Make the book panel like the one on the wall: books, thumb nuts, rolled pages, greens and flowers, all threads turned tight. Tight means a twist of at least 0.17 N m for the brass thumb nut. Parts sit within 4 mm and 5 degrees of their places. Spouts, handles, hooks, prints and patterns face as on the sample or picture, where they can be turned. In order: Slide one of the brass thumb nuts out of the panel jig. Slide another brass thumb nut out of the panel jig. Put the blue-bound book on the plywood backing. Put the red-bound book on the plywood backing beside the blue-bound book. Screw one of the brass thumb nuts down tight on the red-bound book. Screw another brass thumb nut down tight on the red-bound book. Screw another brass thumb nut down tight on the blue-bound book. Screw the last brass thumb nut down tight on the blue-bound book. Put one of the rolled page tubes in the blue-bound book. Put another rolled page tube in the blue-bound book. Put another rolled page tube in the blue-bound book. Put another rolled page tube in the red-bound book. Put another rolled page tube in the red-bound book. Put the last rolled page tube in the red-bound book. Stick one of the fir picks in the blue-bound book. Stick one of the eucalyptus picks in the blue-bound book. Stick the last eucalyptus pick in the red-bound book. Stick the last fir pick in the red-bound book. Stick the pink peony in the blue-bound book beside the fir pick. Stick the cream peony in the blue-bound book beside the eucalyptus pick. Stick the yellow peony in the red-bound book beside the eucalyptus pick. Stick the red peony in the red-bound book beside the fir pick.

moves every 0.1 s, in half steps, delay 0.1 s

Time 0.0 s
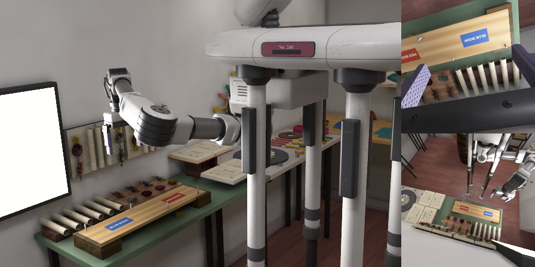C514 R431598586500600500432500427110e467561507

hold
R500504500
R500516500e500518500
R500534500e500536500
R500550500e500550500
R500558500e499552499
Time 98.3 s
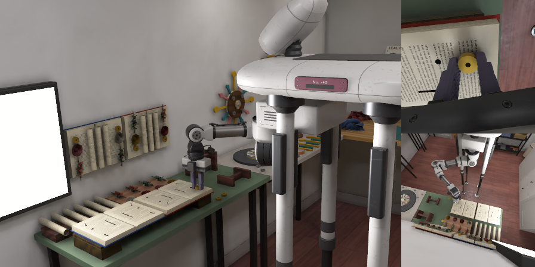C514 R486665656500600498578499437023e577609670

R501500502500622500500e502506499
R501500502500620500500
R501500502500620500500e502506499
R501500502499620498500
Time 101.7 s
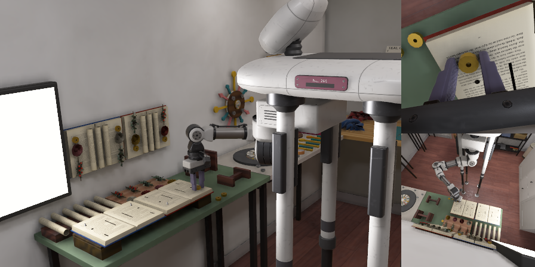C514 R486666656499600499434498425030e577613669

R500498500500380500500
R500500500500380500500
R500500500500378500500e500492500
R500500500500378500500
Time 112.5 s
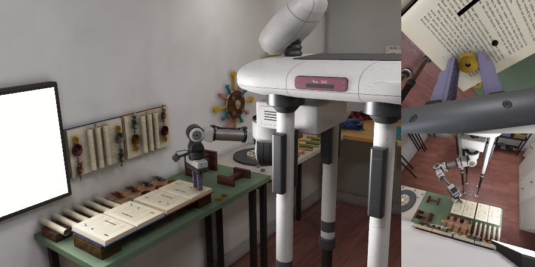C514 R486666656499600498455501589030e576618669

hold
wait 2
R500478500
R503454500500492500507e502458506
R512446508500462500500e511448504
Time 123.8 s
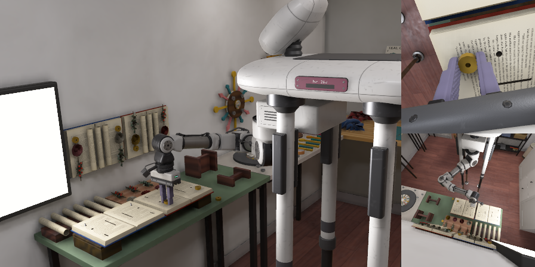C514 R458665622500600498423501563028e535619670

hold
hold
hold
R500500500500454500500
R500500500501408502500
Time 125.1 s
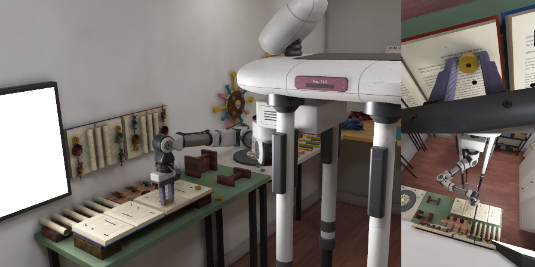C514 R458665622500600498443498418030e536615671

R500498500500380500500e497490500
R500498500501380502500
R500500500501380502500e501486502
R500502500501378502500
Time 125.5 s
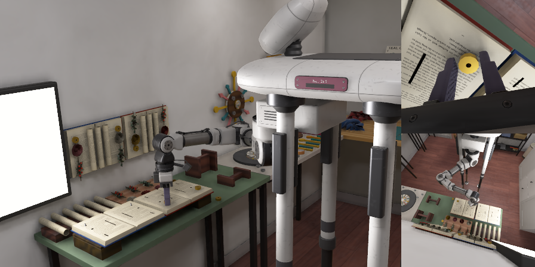C514 R458665622499600498522498403030e536612671

R500500500502378499500e500484503
R500500500502378499500
R500500500500380500500
R500500500500380500500e500494500
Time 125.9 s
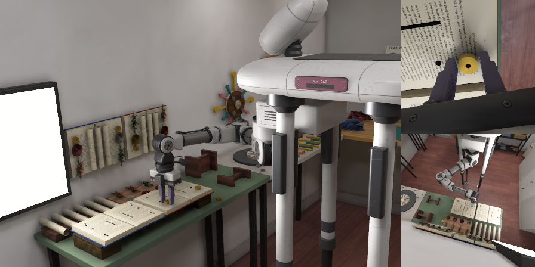C514 R458665622500600498592499460030e535610671

R500500500500380500500
R500500500501378502500e501486502
R500500500501378502500
R500498500501380502500
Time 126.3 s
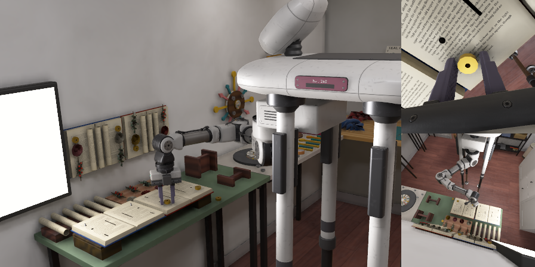C514 R458665622500600498595501532030e535609671

R499498498500380500500e496494498
R500500500500380500500
R500502500500378500500e501486502
R500502500500378500500
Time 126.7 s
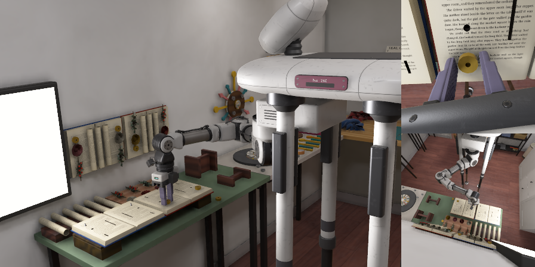C514 R458665622500600498541502591030e535607672

R500500500503378500500
R500498500501388502490
R502500499500426500500e500494500
R500500500500468500500
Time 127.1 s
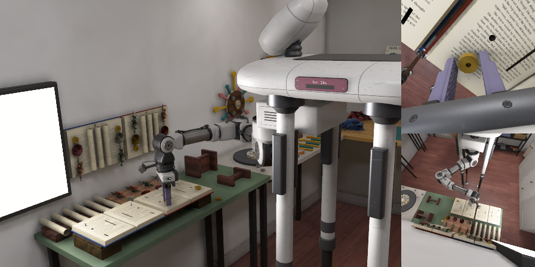C514 R458665622499600498464501593030e535606672

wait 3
R500500500500500500495
hold
hold
R500500500500548500500
R500500500500594500500
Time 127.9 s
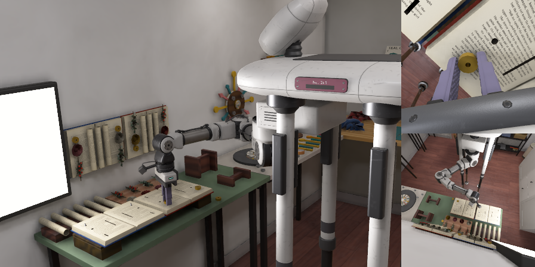C514 R458665622500600498458501591024e535605672

R500500500500620500500e500506500
R500500500500620500500
R500500500500620500500e500502500
R500500500498620501500
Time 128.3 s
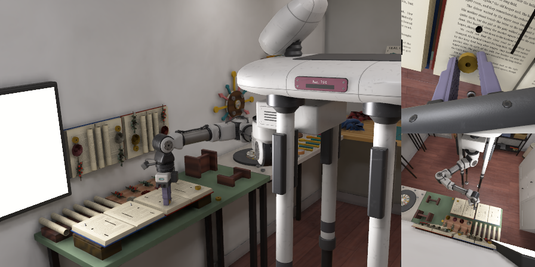C514 R458665622500600499527501596024e535607672

R500500500498620501500e503506500
R500500500498622501500
R500500500497622500500e499506498
R500500500497622500500
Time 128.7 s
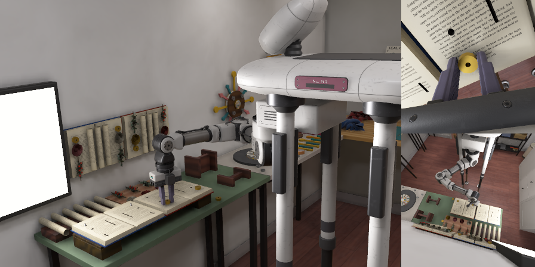C514 R458665622500600499589501545024e535608671

R501500502500620500500e500504500
R501500502500620500500
R501500502500620500500e503508500
R501500502500622500500
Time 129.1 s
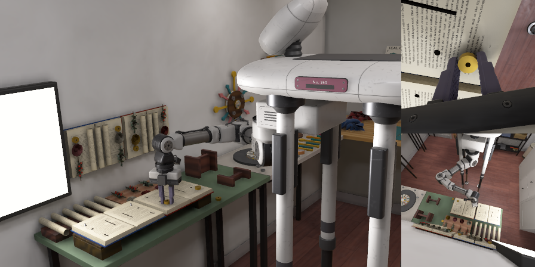C514 R458665622500600498593500464024e535610671

R501500502500622500500e499504498
R501500502500622500500
R501500502499620498500e504504502
R503500500499620498500
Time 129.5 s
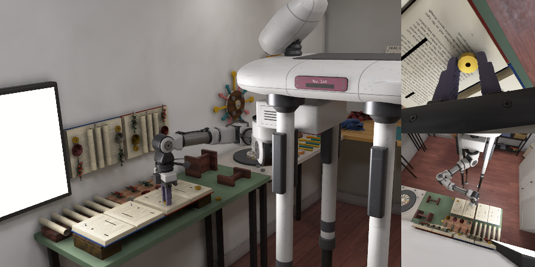C514 R458665622500600499536499407024e535611671

R503500500500622500500
R503500500500622500500e502514499
R503500500500622500500
R503500500497620500500e502508499
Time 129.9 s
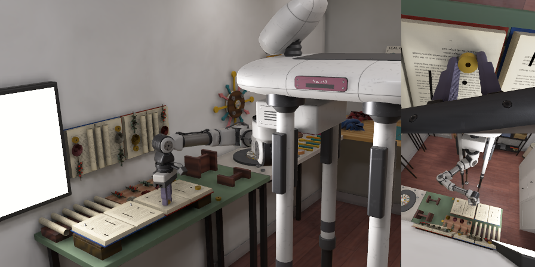C514 R458665622500600499446499416024e535614671

R503500500497620500500
R503500500497620500500
R503500500500622500500e500516497
R503500500500622500500
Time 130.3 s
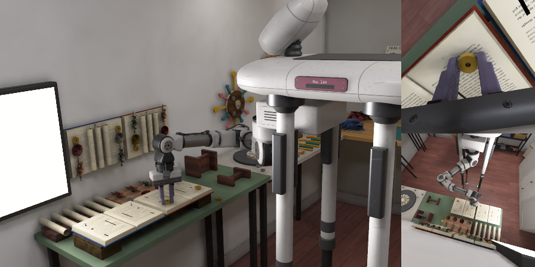C514 R458665622500600498404499473024e535616671

R503500500500620500500e500512497
R501500502500612500510
R501500502500576500506
hold
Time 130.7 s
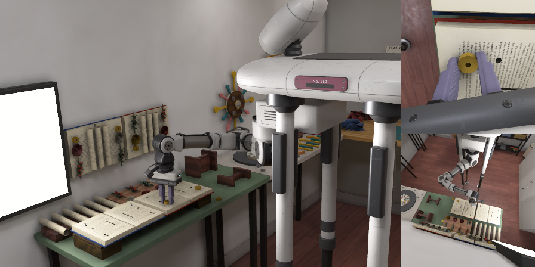C514 R458665622500600499414500551024e535619670

hold
hold
hold
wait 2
R499500498500454500500e500490503
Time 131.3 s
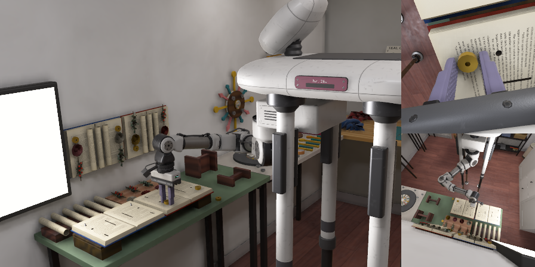C514 R458665622500600499422501563030e535620670

R499500498500408500500
R500500500500382500500e500482503
R502500499499380498500
R500500500500378500500e498482501
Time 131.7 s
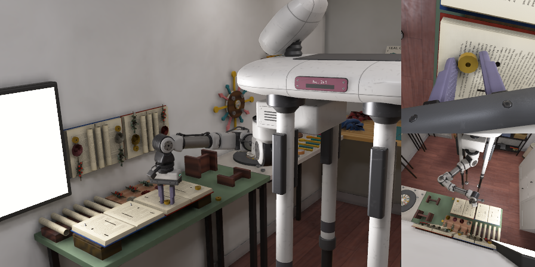C514 R458665622500600498400500508030e535617670

R499500498500378500500
R500500500500380500500
R500500500500380500500e498484501
R500500500500378500500
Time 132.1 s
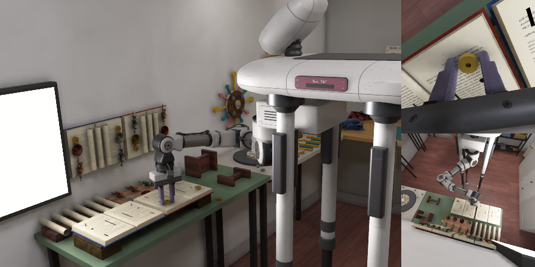C514 R458665622500600498420499440030e535615671

R500500500500378500500
R500500500500380500500e501492502
R500500500500380500500
R500500500500378500500e503486503
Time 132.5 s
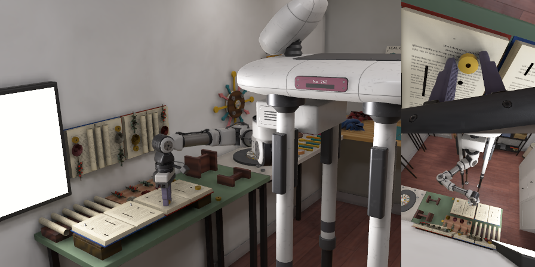C514 R458665622500600498501498400030e535612671

R500500500500378500500
R500500500500380500500
R499500498500380500500e498488501
R500500500500380500500
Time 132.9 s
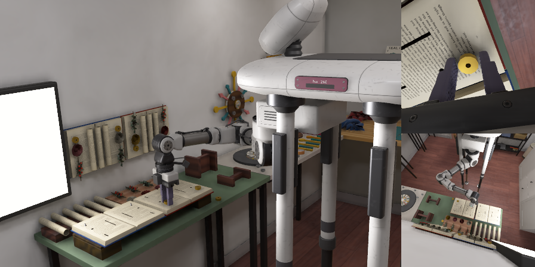C514 R458665622500600498568498426030e535611671

R500500500501378502500
R500500500501378502500e500492500
R500500500500378500500
R500500500500380500500
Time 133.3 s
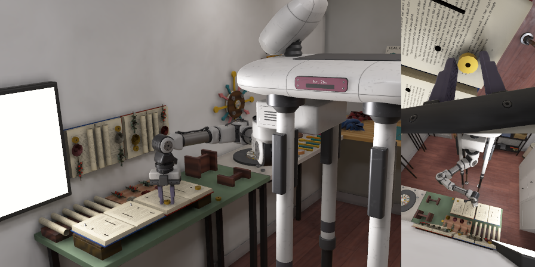C514 R458665622500600498600500501030e535609671

R500500500498380501500e504494502
R500500500498380501500
R500500500500378500500e501492502
R500500500501378502500
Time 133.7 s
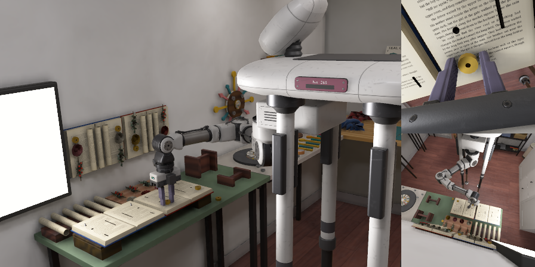C514 R458665622500600498559502581030e535608672

R500500500501380502500e500492500
R500500500500380500500
R500500500500386500490e501490502
R500500500500424500500
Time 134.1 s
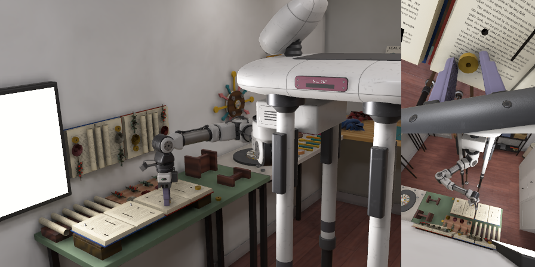C514 R458665622500600498490502600030e535607672

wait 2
R500500500500500500500
hold
R500500500500500500496
hold
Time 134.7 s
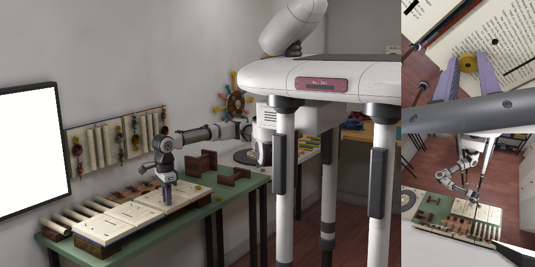C514 R458665622500600498458502591024e535606672

hold
R500500500500546500500
R500500500500592500500
R500500500500620500500e500502500
R500500500500620500500
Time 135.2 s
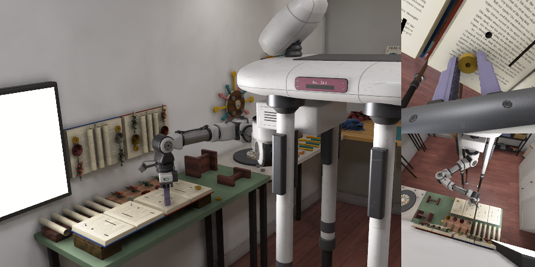C514 R458665622500600498496502600024e535607672

R500500500500620500500
R500500500500622500500e499510498
R500500500500622500500
R500500500500622500500e500502500
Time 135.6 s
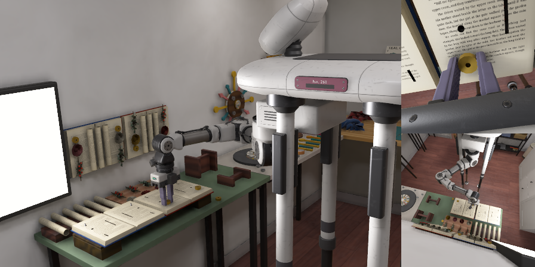C514 R458665622500600498572501570023e535608671

R500500500499620498500
R500500500499620498500e500504500
R500500500500620500500
R500500500500622500500e499506498
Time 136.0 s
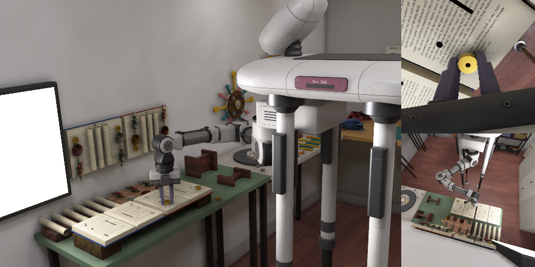C514 R458665622500600498600500495023e535609671

R500500500500622500500
R500500500500622500500e500504500
R500500500500620500500
R500500500499620498500
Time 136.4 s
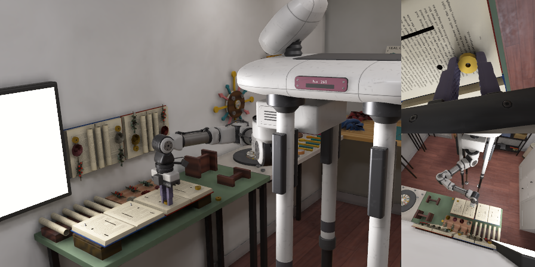C514 R458665622500600498563499422023e535611671

R500500500499622498500e503512500
R500500500500622500500
R502500499500620500500e503506500
R502500499500620500500
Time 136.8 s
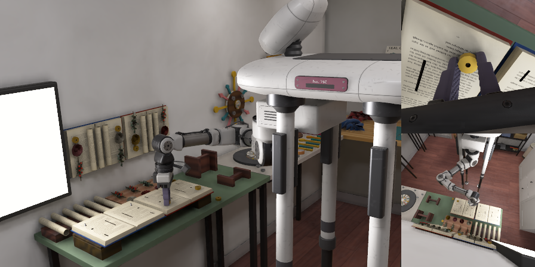C514 R458666622500600498485498401023e535613671

R502500499499622498500e503510500
R502500499499622498500
R502500499500620500500
R502500499500620500500e502512499
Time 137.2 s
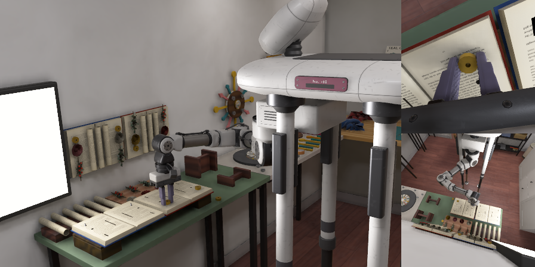C514 R458666622500600498417499445023e535615671

R502500499500620500500
R502500499499622498500e503508500
R500500500499622498500
R500500500500614500510
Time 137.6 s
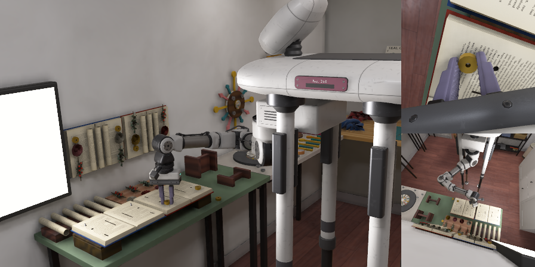C514 R458666622500600498406501535023e535618670

R500500500500574500507
R500500500500532500500
hold
hold
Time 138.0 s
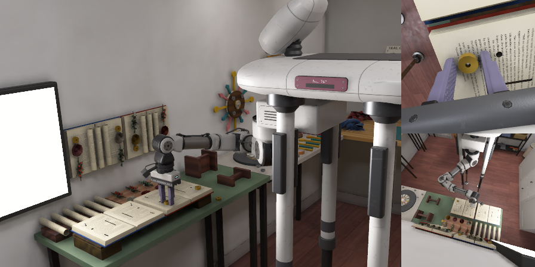C514 R458666622500600498423501564032e535620670

hold
hold
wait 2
R500500500500454500500e503490503
R500500500500408500500
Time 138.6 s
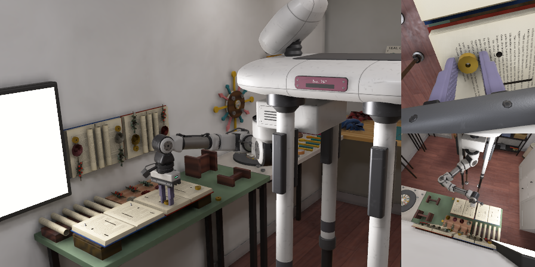C514 R458666622500600498423501563030e535620670

R500500500500380500500
R502500499500378500500e504484505
R500500500500378500500
R500498500500380500500
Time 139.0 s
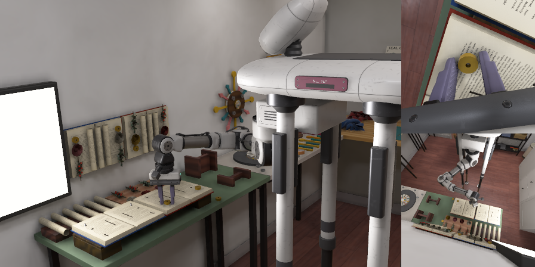C514 R458666622500600498400500497030e535617670

R500500500500380500500e503486503
R500500500500380500500
R500500500500378500500
R500500500500378500500e501490502
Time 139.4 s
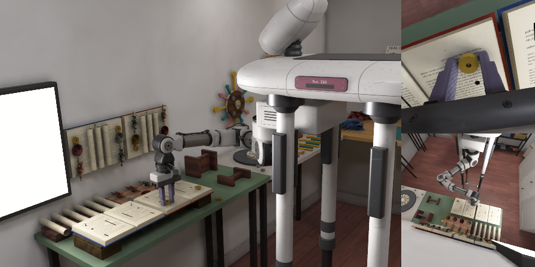C514 R458666622500600498434499425030e535614671

R500500500500378500500
R500500500500380500500e503486503
R500500500500380500500
R500500500500380500500e503486503
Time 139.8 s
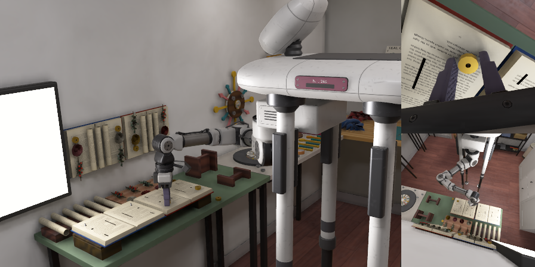C514 R458666622500600498512498401030e535612671

R500500500500378500500
R500500500500378500500
R500500500500380500500e501492502
R500500500500380500500
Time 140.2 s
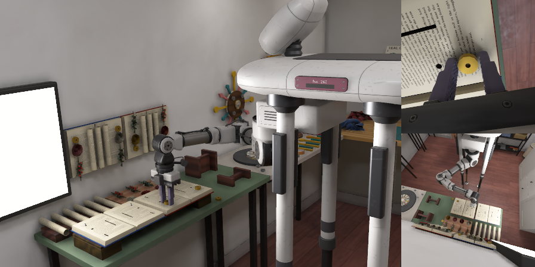C514 R458666622500600498582499442030e535611671

R500500500500380500500e501490502
R500500500500378500500
R500500500500378503500e504490502
R500500500500378503500
